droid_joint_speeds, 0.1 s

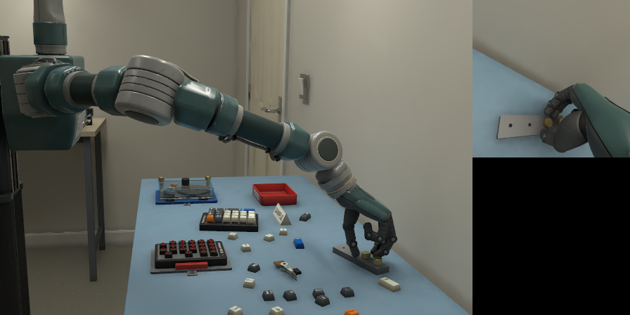R joints 97 52 -122 65 -94 34 -149, 692 -403 879, 0 0 -100, 99 -17 0, 23, tips 15 28 125, 24 66 125, 7 66 126, -10 41 63, -22 39 56. Torso joints 670. Base. Camera 297 -1285 1246, 15 97 -20, 99 -15 1

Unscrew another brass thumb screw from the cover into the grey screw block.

[0.12, 0.00, -0.05, 0.07, -0.14, 0.13, 0.30, 0.75, 0.000, 0.000, 0.000, 0.000, 0.000, 0.000, 0.000, 0.000, 0.000, 0.000, 0.000, 0.000, 0.004, -0.011, 0.015, 0.000, 0.000, 0.000, 0.00]
